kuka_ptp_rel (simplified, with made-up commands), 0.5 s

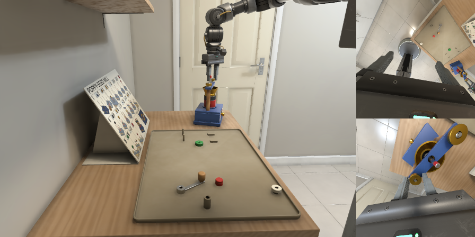R joints 83 114 -103 91 -70 3 150, 130 -738 1066, 0 0 -100, 99 12 0, 35. L joints 154 -13 -132 87 -26 64 -156, 454 -50 1432, 0 0 -100, 0 -100 0, 110. Torso joints 934. Base. Camera 876 193 1275, -48 -81 -34, -86 51 -1

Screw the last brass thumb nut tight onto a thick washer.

R: PTP_REL {A1 -7.84, A2 -0.75, A3 1.81, A4 0.62, A5 5.58, A6 2.52, A7 -54.13}
L: PTP_REL {A1 -0.15, A2 -0.06, A3 0.08, A4 0.20, A5 0.00, A6 -0.34, A7 0.13}
SET_torso({t1 2.3})
